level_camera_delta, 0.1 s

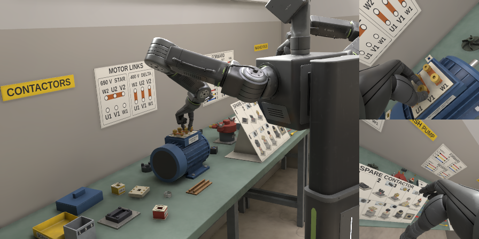R 468 168 1652, 0 100 0, -50 0 86, 81, tips 13 -10 103, 18 89 104, 3 90 105, -11 90 102, -24 88 86. L 5 398 1490, 2 100 -1, 78 -2 -62, 4, tips 13 -29 104, 13 -53 105, 6 -37 59, -9 -33 53, -18 -33 48. Base. Camera 599, -2 23 97, 100 7 0

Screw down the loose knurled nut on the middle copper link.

R499500500500500500500 L497500499502572501496t500489496i502514495m500500498r500500498l501500498 B500500500
